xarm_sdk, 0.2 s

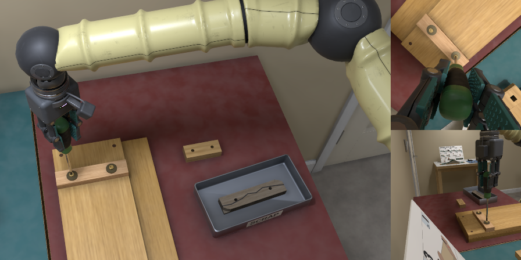R 846 95 226, 0 0 -100, -11 99 0, 28. Base. Camera 274 316 1099, 39 -41 -82, -64 -77 8
arm.set_servo_cartesian([846.0, 95.3, 226.2, 180.0, 0.1, -173.9])
arm.set_gripper_position(210)
base.move(0.0, 0.0, 0.0)

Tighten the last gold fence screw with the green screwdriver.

arm.set_servo_cartesian([846.2, 95.0, 219.9, 179.9, 0.1, -184.9])
arm.set_gripper_position(136)
